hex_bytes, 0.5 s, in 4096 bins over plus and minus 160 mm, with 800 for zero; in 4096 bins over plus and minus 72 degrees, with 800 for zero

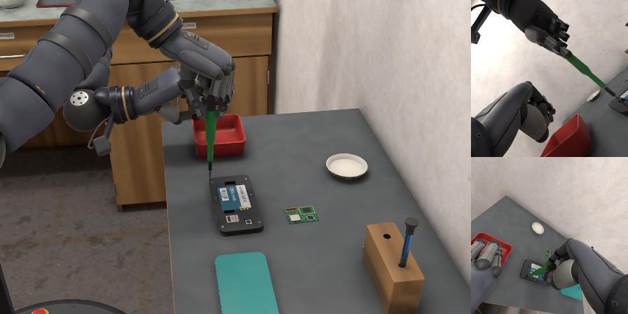R -41 465 822, 2 100 -7, 100 -2 -5, 2, tips 14 35 124, 16 59 125, 6 45 63, -10 43 56, -22 42 50. L -40 527 937, 85 49 19, -51 86 6, 0, tips 21 -44 80, 18 -48 125, 6 -43 74, -10 -40 67, -22 -39 60. Base. Camera 1489, 0 56 83, 100 1 0

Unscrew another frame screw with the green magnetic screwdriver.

7FB7F681182A7F0A10FFF800800800800800800800800800800800800800800800800800800800800800FFF800800800800800800800800800800800800800800800800800800
